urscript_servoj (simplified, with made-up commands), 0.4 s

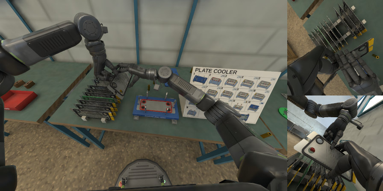R joints 61 25 -58 88 125 -32 -59, 509 91 209, 12 78 -61, 13 60 79, 96, tips 16 -12 123, 21 106 124, 4 105 124, -13 105 121, -29 106 101. L joints 106 35 -88 90 104 -98 137, 481 113 238, -11 -63 -77, -12 -76 64, 0, tips 15 -39 123, 24 -53 126, 7 -53 124, -10 -42 56, -22 -42 51. Torso joints 299. Base. Head -3 46. Camera 91 -3 538, 67 -3 -75, -5 -100 0
right: servoj([1.0627, 0.4333, -1.0124, 1.5331, 2.1774, -0.5650, -1.0290])
right: rq_move(0)
right: set_thumb([0.016, -0.012, 0.123])
right: set_index([0.021, 0.106, 0.124])
right: set_middle([0.004, 0.105, 0.124])
right: set_ring([-0.013, 0.105, 0.121])
right: set_little([-0.029, 0.106, 0.101])
left: servoj([1.8526, 0.6134, -1.5291, 1.5709, 1.8137, -1.7160, 2.3908])
left: rq_move(255)
left: set_thumb([0.015, -0.039, 0.123])
left: set_index([0.024, -0.053, 0.126])
left: set_middle([0.007, -0.053, 0.124])
left: set_ring([-0.010, -0.042, 0.056])
left: set_little([-0.022, -0.042, 0.051])
set_torso([0.299])
set_base([0.000, 0.000, 0.0000])
set_head([-0.0473, 0.8040])

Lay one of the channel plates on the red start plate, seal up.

right: rq_move(62)
right: set_thumb([0.017, 0.002, 0.126])
right: set_index([0.023, 0.099, 0.127])
right: set_middle([0.003, 0.093, 0.125])
right: set_ring([-0.015, 0.093, 0.123])
right: set_little([-0.029, 0.101, 0.104])
left: servoj([1.8537, 0.6160, -1.5282, 1.5742, 1.8115, -1.7140, 2.3914])
left: set_thumb([0.017, -0.058, 0.115])
left: set_index([0.021, -0.042, 0.122])
left: set_middle([0.005, -0.045, 0.120])
left: set_ring([-0.010, -0.041, 0.056])
left: set_little([-0.021, -0.041, 0.052])
set_base([0.000, 0.000, 0.0001])
